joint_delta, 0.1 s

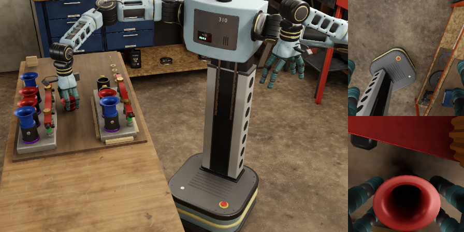R joints 95 55 -111 66 -80 76 -51, 545 -430 896, -1 0 -100, -50 -87 0, 51, tips 18 -32 131, 19 35 131, -19 34 131, -19 -35 131. L joints 126 83 -95 118 -71 114 9, 355 352 1133, 0 0 -100, 87 -50 0, 112, tips 19 66 131, 19 -66 131, -19 -66 131, -19 66 131. Torso joints 695. Base. Camera 1500 612 1702, -73 -42 -54, -50 86 1

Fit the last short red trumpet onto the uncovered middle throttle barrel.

R495497500494501494498479t500511500i500488500m500488500r500512500 B500500500
